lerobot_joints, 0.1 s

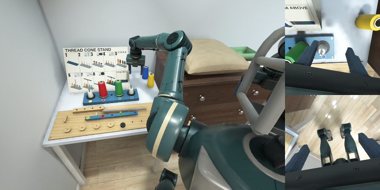R joints 123 19 -87 100 -57 97 -97, 352 -21 1063, 0 0 -100, 0 -100 0, 110. L joints 122 10 119 74 52 66 -45, 453 577 921, 11 6 -99, 42 -91 0, 63. Torso joints 283. Base. Camera -216 168 1417, 66 35 -66, 50 -87 4
{"right_j1.pos": 123.0, "right_j2.pos": 19.4, "right_j3.pos": -87.3, "right_j4.pos": 99.6, "right_j5.pos": -56.8, "right_j6.pos": 97.5, "right_j7.pos": -96.7, "right_grip.pos": 100, "left_j1.pos": 122.5, "left_j2.pos": 10.4, "left_j3.pos": 118.8, "left_j4.pos": 73.9, "left_j5.pos": 52.4, "left_j6.pos": 65.6, "left_j7.pos": -45.1, "left_grip.pos": 57, "t1.pos": 283.0, "forward.pos": 0.0, "left.pos": 0.0, "turn_left.pos": 0.0}

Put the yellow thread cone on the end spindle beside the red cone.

{"right_j1.pos": 122.9, "right_j2.pos": 19.4, "right_j3.pos": -87.3, "right_j4.pos": 99.7, "right_j5.pos": -56.8, "right_j6.pos": 97.4, "right_j7.pos": -96.7, "right_grip.pos": 100, "left_j1.pos": 119.5, "left_j2.pos": 6.7, "left_j3.pos": 121.3, "left_j4.pos": 71.0, "left_j5.pos": 55.8, "left_j6.pos": 63.0, "left_j7.pos": -39.9, "left_grip.pos": 57, "t1.pos": 283.0, "forward.pos": -0.1, "left.pos": 0.0, "turn_left.pos": 0.0}
